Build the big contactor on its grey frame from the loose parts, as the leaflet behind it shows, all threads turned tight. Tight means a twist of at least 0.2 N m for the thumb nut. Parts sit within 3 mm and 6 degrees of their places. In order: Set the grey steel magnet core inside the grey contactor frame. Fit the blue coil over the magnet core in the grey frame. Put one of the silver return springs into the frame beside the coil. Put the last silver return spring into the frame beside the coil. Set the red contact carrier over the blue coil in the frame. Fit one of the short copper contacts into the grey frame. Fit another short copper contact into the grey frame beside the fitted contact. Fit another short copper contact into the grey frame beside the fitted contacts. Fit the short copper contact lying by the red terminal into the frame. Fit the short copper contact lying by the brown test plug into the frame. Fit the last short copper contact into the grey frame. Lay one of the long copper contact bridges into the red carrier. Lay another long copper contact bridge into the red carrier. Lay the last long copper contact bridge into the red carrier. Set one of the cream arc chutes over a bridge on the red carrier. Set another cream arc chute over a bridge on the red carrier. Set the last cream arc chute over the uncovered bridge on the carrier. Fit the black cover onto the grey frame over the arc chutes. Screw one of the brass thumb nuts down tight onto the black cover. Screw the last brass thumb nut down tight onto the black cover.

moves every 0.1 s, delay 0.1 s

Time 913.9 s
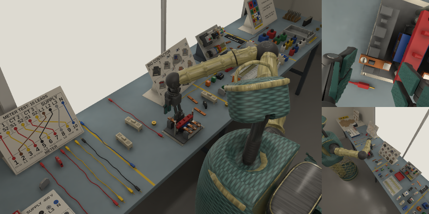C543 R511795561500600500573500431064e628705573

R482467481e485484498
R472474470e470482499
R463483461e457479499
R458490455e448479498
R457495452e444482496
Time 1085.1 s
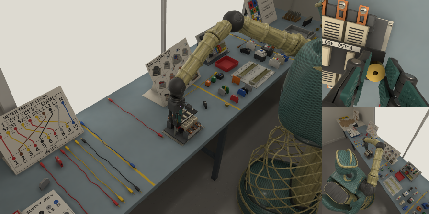C543 R517795542500600500415500447024e593689623

R501497499500552500500e508482483
R501497498500543500500
R501497498500531501500
R501497499500515501500
hold
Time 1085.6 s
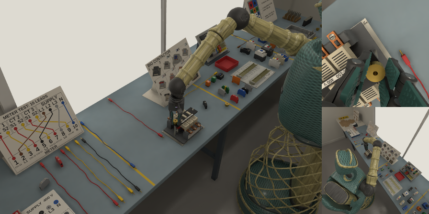C543 R517795542500600500401500510024e596683616

R501497499499501500504
hold
hold
hold
R501497499500507500500e500500500
R501497499500513500500
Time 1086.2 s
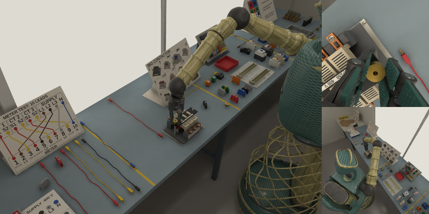C543 R517795542500600500401500512024e596682616

R501498499500510500500
hold
hold
R501498499499501500510
R501498499499501500509
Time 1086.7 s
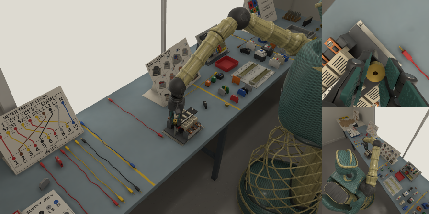C543 R517795542500600500403500522024e596682615

hold
hold
hold
hold
R500499500
hold
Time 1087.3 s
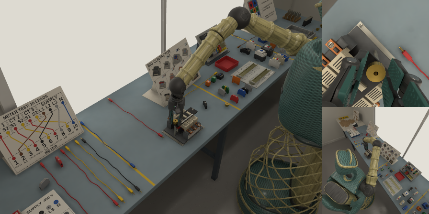C543 R517795542500600500403500523033e596682615

hold
R500492500
R502484501
R508480506500498500500
R516480512500494500540
R527484521500488500540e513478529
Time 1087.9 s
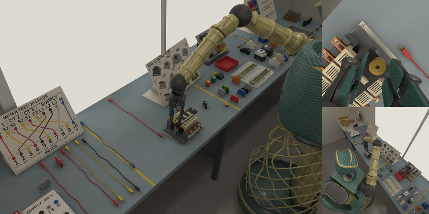C543 R519788544500600500402500521033e600675619

R537489528500482500540e515477540
R545494534500475499540e517479547
R549497537501470499519e519482550
R550500537501467499500e519488552
R550500537500466499500e520491553
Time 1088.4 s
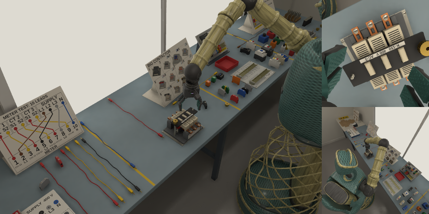C543 R541784561499600500402499478090e610664644

R550501538500465499500e521494554
R550501538501465499500e522497553
R550500537501466499500e524500552
R550500537501466499500e526502552
R550501538501465499500e528504552
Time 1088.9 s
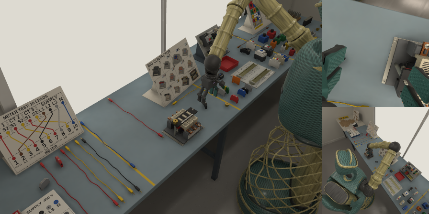C543 R568784581499600500436499423090e623662673

R550502538500465499500e529507551
R549504537500465499500e530510550
R548507537501466499500e530512547
R545513534501466499500e527516542
R540519529501468499500e521519536
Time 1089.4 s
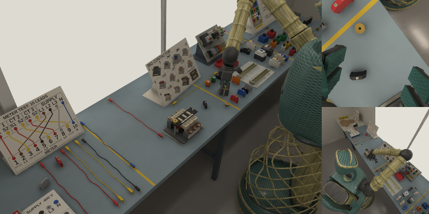C543 R594786602499600499496499400090e639667699

R531525523501472499500e511520526
R521528516501478499500e502519517
R512527509501486499500e495516508
R506524504501492500500e491513502
R502518501500496500500
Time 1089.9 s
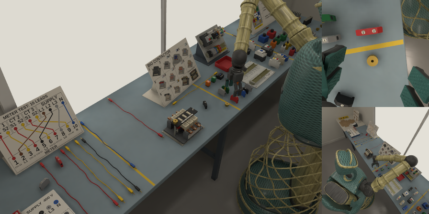C543 R607799612500600500536500407090e640677707

R501512500
R500505500
hold
hold
R496504498501498500460
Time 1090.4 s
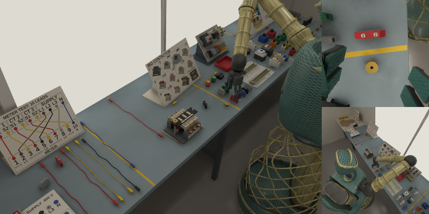C543 R607804612500600500538500408090e639679707

R492509497501495500460
R488516495500492500460
R487520495500491500460e482515494
R491523497500494500482e482518495
R496524499
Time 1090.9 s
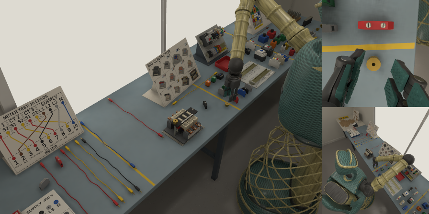C543 R602812610500600500549500413035e630685704

R499522499
R500518499
R500513500
R500509500
hold
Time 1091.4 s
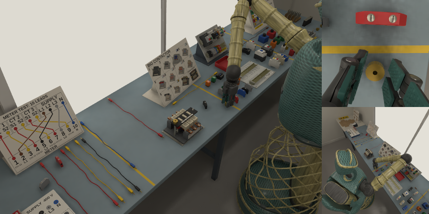C543 R601822610500600500549500413035e625689702

hold
R500500500
R500500500500499500485
hold
R500500499500500500500
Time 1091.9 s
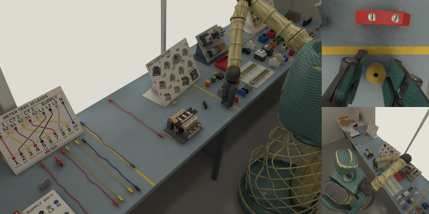C543 R601822610500600500550500414024e625690702

hold
hold
R500500500500500500494
hold
hold
R500491500e505497504
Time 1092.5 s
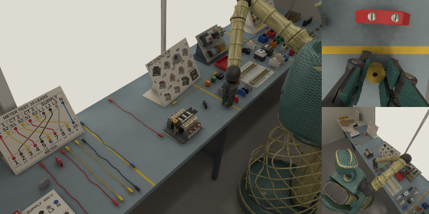C543 R601822610500600500550500413024e625690702

R500481500e510491505
R500471500e515483505
R500464499e519479504
R500465499e519479504
R500471499500499500500e515484503
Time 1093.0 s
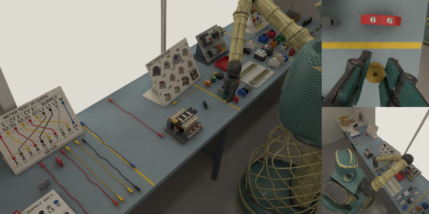C543 R601809610500600500550500413024e633681704

R497476498500494500500e511489503
R495478497500487500500e508493502
R494479496500478500500e506497501
R492480494500471500500e503500501
R490482493500467500500e500502501
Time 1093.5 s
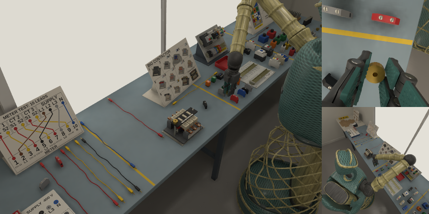C543 R599796608500600500570500429024e638677706

R488484492500465500500e497504500
R486486491500464500500e494506499
R485488490501463500500e491507497
R484490489500463501500e490508496
R483491488500464501500e489509496
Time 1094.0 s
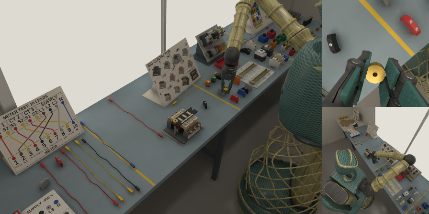C543 R592788604500600500599500489024e634680705

R483493488500464500500e487510495
R482495488500463500500e486511494
R482496488500463500500e486512493
R482497488500463501500e486512493
R482498488500464501500e485513492
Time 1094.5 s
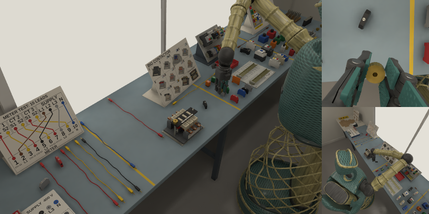C543 R582785597500600500584500555024e626687701

R481498487500464501500e485513492
R482500487500463500500e485514492
R481500487500463500500e485513491
R482500488500464500500e486512491
R482500488500464501500e486513490
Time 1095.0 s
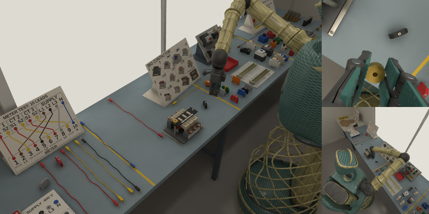C543 R572784590501600500529500596024e618694696

R482500488500463501500e486514490
R482500488500463501500e486514489
R482500487500464500500e486513489
R482500488500464500500e487512488
R482500487500464501500e488510488
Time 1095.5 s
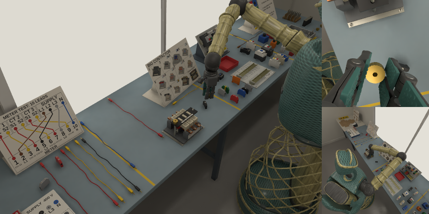C543 R562784583501600500462500592024e611701690

R482500488500465501500e488511488
R482500488500471500500e488511487
R481501487500479500500e488509486
R480501487500487501500e488507484
R480502486500494501500e488505482
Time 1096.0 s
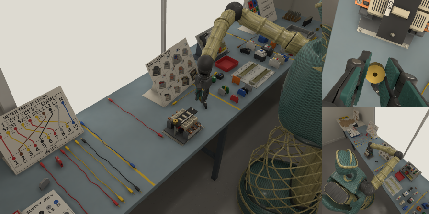C543 R552785576501600500420501560024e604706683

R480506486e488507482
R481509487e489507483
R487510491e492507488
R494509495
R498505499
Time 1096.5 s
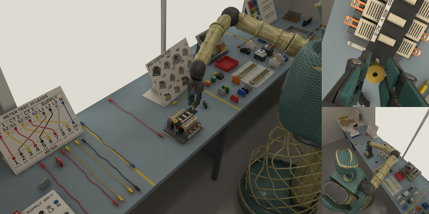C543 R543789570500600500419500558024e599710675

hold
hold
hold
hold
R501504500500504500500
R501509500500508500500
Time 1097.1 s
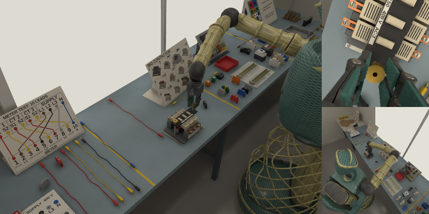C543 R543790570500600500420500560024e599710675

R500509500500507500500
R500507499
R501507500
R500506500
hold
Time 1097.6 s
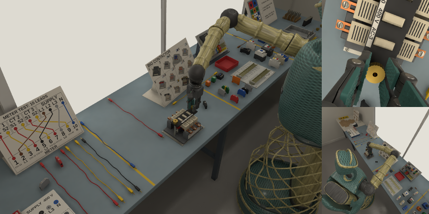C543 R543794570500600500424500565024e599711675

R501503500
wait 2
R501503500500513499500e499502499
R501503500500527499500
R501503500500538500500e500494497
R501503500500547500500e501491497
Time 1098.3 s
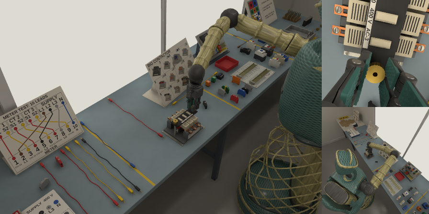C543 R543794570500600500444500583024e599709674

R501503500500551500500e501490496
R501503500500552499500
R501502499500552499500e501488495
R501502499500552500500
R501502499500551500500e502487495
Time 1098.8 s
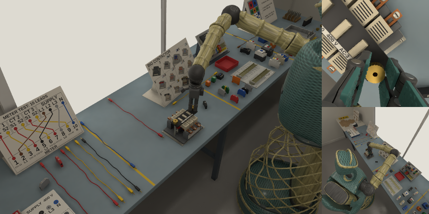C543 R543794570500600500535500594024e599702671

R501502499500551500500
R501502499500552500500e502486493
R501502499500552500500
R501502499499552500500e502484491
R501502499499553500500e502484490
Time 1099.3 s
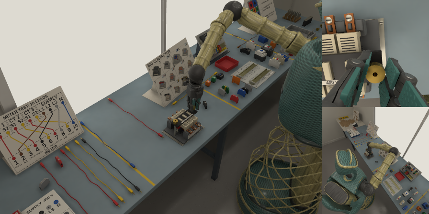C543 R543795570500600500597500525024e601694667

R501501499500554500500
R500501499500554499500e503481486
R500501498500554499500e503483486
R500501499500554500500
R500501499500554500500e505478483
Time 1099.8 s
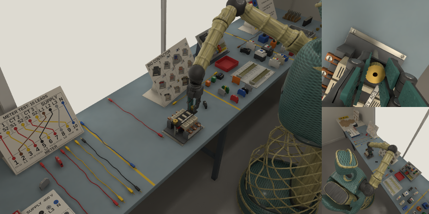C543 R543795570500600500572500431024e603682660

R500501499500554500500
R500501499499554500500e506478480
R500500499500553500500e506479478
R500500499500553500500
R500500499500554500500e508477473
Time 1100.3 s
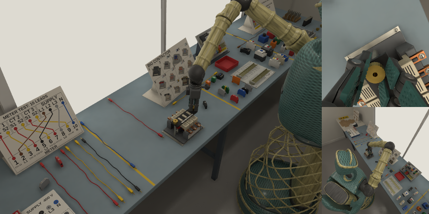C543 R543795570500600500479500402024e606670648

R500500498500554500500
R500500499500554500500e509478469
R501500499500548500500
R501499499500538500500
R501499499500525500500e504491483
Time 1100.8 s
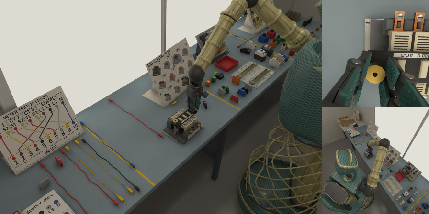C543 R543795570500600500408500461024e611660633

R501499499500511500500
hold
hold
R501499499500499500510
R501499499500499500509
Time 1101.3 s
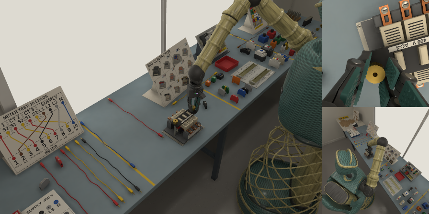C543 R543795570500600500403500476024e611659631

hold
hold
R500500500500498500500
R500500500500487500500
R500500500500473500500e494511518
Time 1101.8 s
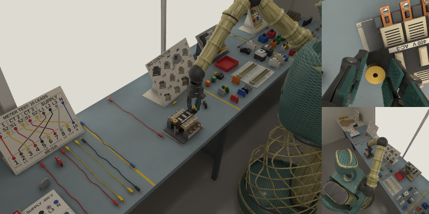C543 R543795570500600500404500472033e611659633

R500501500500459500500e492517528
R499501500500449500500e490522532
R500500500500444500500e490524533
R500500500500443500500e491525531
R500501500501443501500e492525528
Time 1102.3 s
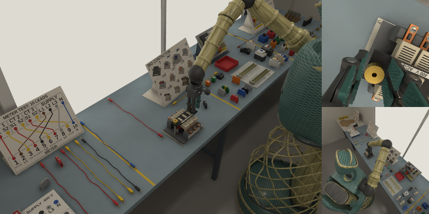C543 R543795570500600500460500408033e606671649

R500501500501443501500
R500500500500445500500e494524523
R500500500500446500500e494525522
R500500500500446500500
R500500500500446500500e495522516
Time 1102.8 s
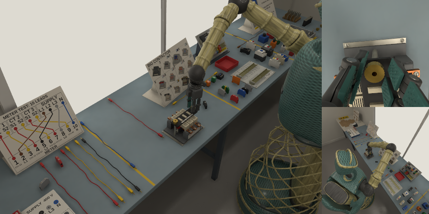C543 R543795570500600500560500420033e603683661

R500500500501446500500e495523516
R501501500501446500500
R500501500500447500500e496520511
R500500499500447500500e497521512
R501501500500448500500
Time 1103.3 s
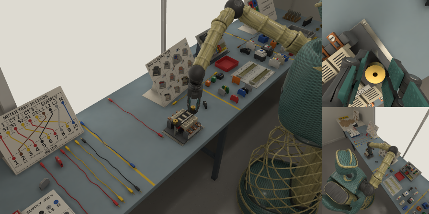C543 R543795570500600500600500509033e601695668

R501500500500448500500e497516508
R500500500501448500500e497517508
R500501500501449500500e497517507
R500501499500449500500
R500500499500448500500e499514507
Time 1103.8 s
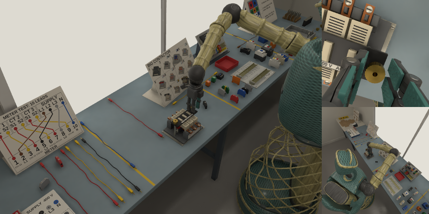C543 R543795570500600500548500587033e599703672

R500499500500449500500
R500500501500456500500e499512505
R500500500500465500487
R500501500500480500500
R500500499
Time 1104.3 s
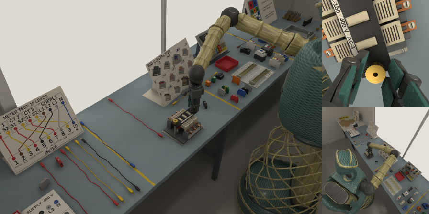C543 R543795570500600500471500596024e599708674

R500500499500499500500
R500500499500501500500
R500500500500512500495e500500500
R500500500500525500500
R500500500500538500500e501492497
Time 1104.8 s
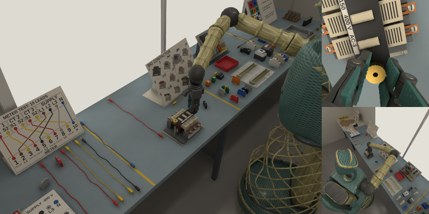C543 R543795570500600500481500598024e599708673

R500500499500547500500
R500499499500550500500e502487496
R500499499500551500500
R500499500500551500500e502486494
R500499500500551500500
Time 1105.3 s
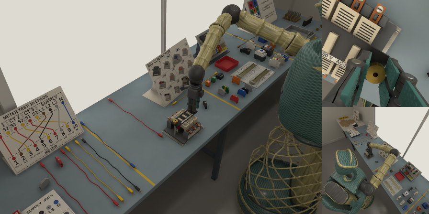C543 R543795570500600500564500577024e600701671

R500499500500551500500e503483493
R501499500500552500500e502485492
R501499499500553500500
R501499499500554500500e503481489
R501499499500554500500
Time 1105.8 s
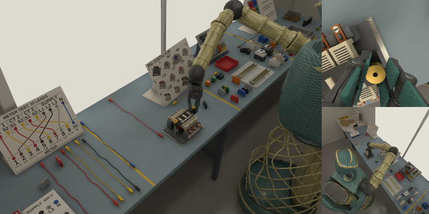C543 R543795570500600500599500489024e601691666

R501498499500554500500e504480487
R501498499500553500500
R501498499500553500500e505478484
R501498499500554500500
R501498499500555499500e506477480
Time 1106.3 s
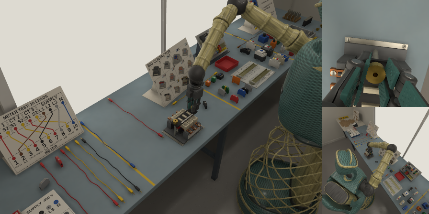C543 R543796570500600500543500410024e604679657

R501498499500556499500
R501498499499556500500e508475476
R501497498500556500500e508476475
R501497498500556500500
R501497498500556500500e510475469
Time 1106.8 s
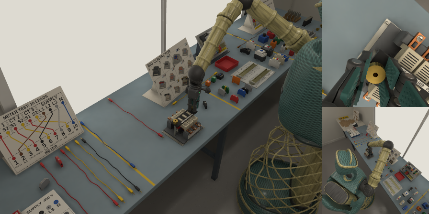C543 R543796570500600500442500418024e608667643

R501497498500556500500
R501497498500555500500e511478465
R501497498500547500500
R501496498500535500500
R501496498500520500500
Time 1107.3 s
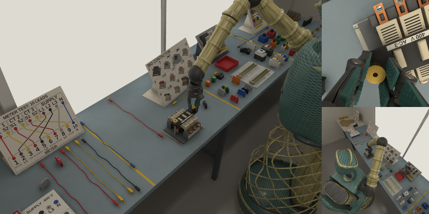C543 R543796570500600500400500501024e612657627

Re502497497
hold
hold
R501496498500499500510
hold
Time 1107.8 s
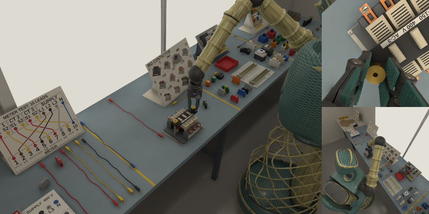C543 R543796570500600500401500512024e613656625

hold
hold
R500501500500499500500
R500501500500489500500
R500500499500475500500e495509519
